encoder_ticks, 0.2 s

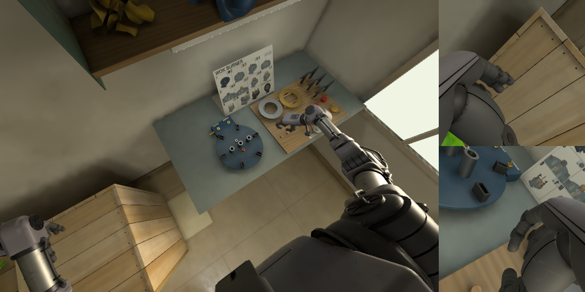R joints -1 48 63 87 -52 -69, 381 -577 98, 0 0 -100, 87 50 0, 10, tips 15 28 108, 22 63 109, 5 44 74, -11 40 66, -27 38 59. L joints 12 37 99 23 -105 0, 411 526 293, -54 22 -81, -84 -14 52, 96, tips 15 12 123, 26 -105 124, 5 -106 125, -16 -106 122, -40 -102 103. Torso joints 786. Base. Camera 208 -29 943, 31 -19 -93, -52 -85 0
2036,2591,2767,3042,1460,1267,10,15,28,108,22,63,109,5,44,74,-11,40,66,-27,38,59,2184,2474,3169,2314,853,2051,96,15,12,123,26,-105,124,5,-106,125,-16,-106,122,-40,-102,103,786,0,0,2048

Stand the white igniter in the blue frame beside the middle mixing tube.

2037,2593,2764,3043,1459,1265,11,15,28,108,22,65,109,5,44,75,-11,40,66,-27,38,59,2183,2471,3171,2312,852,2052,96,15,12,123,26,-105,124,5,-106,125,-16,-106,122,-40,-102,103,786,-2,-28,2047
